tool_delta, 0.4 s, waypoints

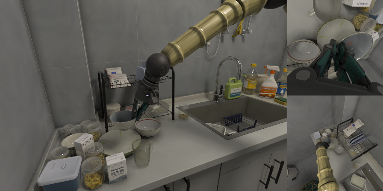R -42 264 558, -39 90 19, -92 -37 -13, 8. Camera 469, -1 31 95, 100 4 0

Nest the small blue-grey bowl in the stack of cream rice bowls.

R475633565496502492492
